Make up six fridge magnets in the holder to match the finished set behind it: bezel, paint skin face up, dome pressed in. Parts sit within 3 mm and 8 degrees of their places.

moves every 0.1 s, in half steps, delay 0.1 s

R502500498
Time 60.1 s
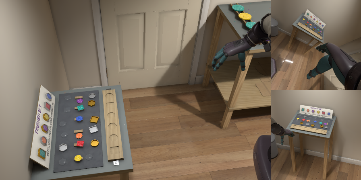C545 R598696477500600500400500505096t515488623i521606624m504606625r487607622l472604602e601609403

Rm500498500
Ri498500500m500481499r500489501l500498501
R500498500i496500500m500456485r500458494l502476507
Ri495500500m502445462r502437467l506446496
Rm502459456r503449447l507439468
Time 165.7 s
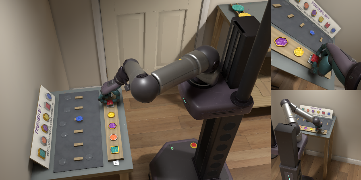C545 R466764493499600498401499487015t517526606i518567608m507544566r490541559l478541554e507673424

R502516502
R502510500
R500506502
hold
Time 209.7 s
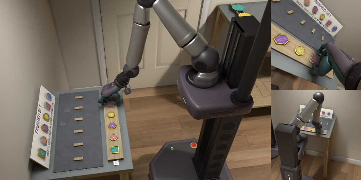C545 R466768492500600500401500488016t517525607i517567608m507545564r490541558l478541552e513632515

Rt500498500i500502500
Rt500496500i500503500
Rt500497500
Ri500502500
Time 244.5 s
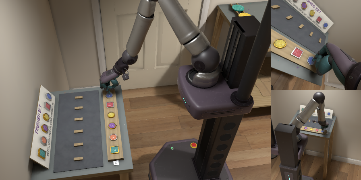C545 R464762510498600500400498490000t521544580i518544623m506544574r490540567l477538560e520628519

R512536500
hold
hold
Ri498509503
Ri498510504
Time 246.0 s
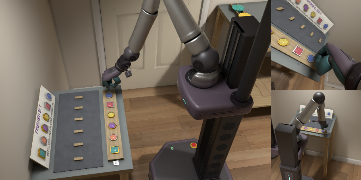C545 R467759510500600500401500487000t521544580i516554626m506544574r490540567l477538560e527624522

R561450513500476500500
R553456513500480500500
R547460512500482500500i500498500e656558616
R543462512500484500500e654576608
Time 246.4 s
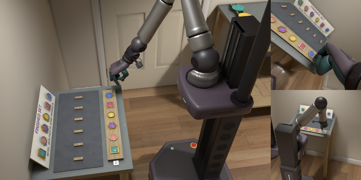C545 R478749512500600500404500472000t521544580i517548624m506544574r490540567l477538560e549623536

R539464511500486502500e638578584
R532466510500488502500i500501500e610564555
R521478504500490500500e569542530
R511488502e533522514
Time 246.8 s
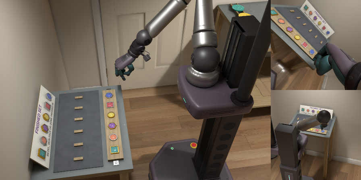C545 R485743515500600500407500464000t521544580i517547624m506544574r490540567l477538560e573634551

Ri500498500
hold
Ri500498500
Ri500501501
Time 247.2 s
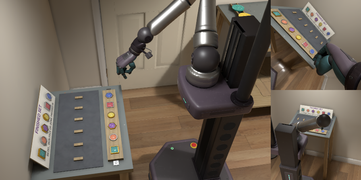C545 R486741515500600500408500461000t521544580i517547624m506544574r490540567l477538560e577637553

hold
R501502496
R501504494
hold
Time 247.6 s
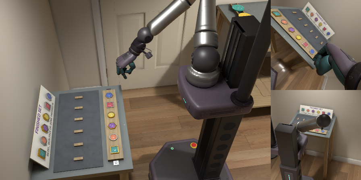C545 R486741515500600500408500461000t521544580i518547624m506544574r490540567l477538560e577637553

hold
hold
hold
Rt500500503i499504501m500500501
Rt499498518i499519504m500501512r500499505l501500501
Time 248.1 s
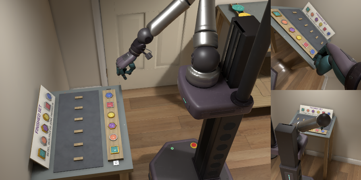C545 R486742514500600500408500461000t521544580i517548624m506544574r490540567l477538560e576636553

Rt497480539i500540504m499513535r499503528l501498517
Rt495452539i501549499m498544547r498531551l499513540
Rt496448524i504535497m499553536r498559548l493546545
Rt498463505i504517497m499543515r499557526l494562526
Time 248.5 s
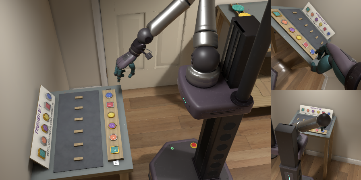C545 R486742514500600500408500461030t518526618i517585629m505557611r489544597l478536580e576636553

Ri503508498m500521502r499534504l496552502
Rt500494499m500512500r500515498l500523494
Rr500508498l500509495
Rl500504498
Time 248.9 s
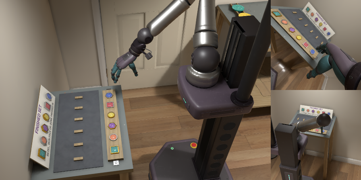C545 R486742514500600500408500461096t516489623i521604625m504602626r488601623l472601604e576636553

Rm500502499
Rr500501500
hold
hold
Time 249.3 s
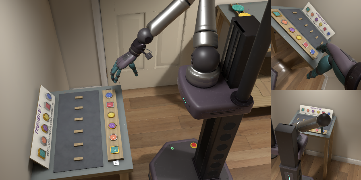C545 R486742514500600500408500461096t516488623i521605624m504607625r488607621l472605602e576636553

hold
hold
hold
hold
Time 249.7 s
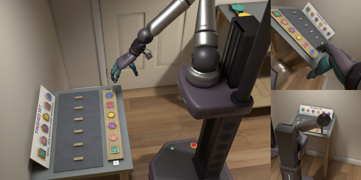C545 R486742514500600500408500461096t516488623i521605624m504607625r488607622l472605602e576636553

hold
hold
hold
hold
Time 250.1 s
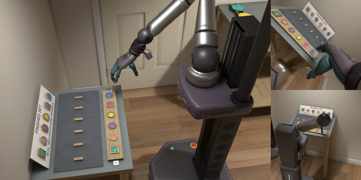C545 R486742514500600500408500461096t516488623i521605624m504607625r488607622l472605602e576636553

done
